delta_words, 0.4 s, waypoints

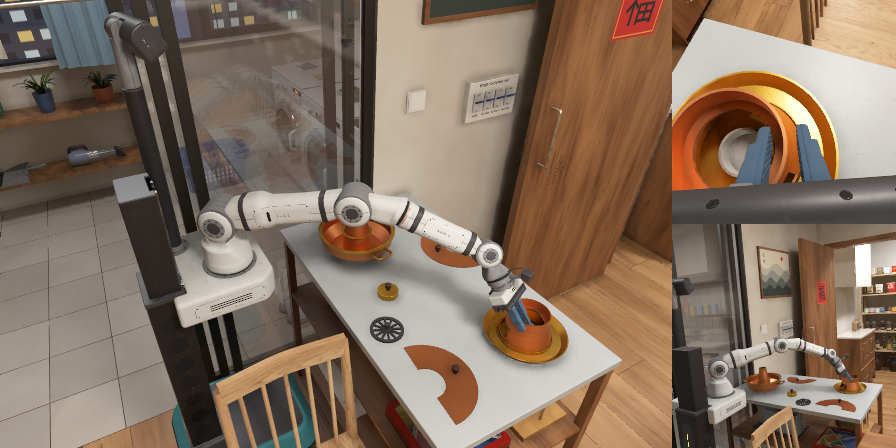R 487 967 921, 47 80 -38, -63 0 -77, 22. Base. Camera 1059, -1 56 83, 100 2 0

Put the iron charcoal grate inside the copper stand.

R left 29 up 44 away 8 cw 1 open 22 B500500500
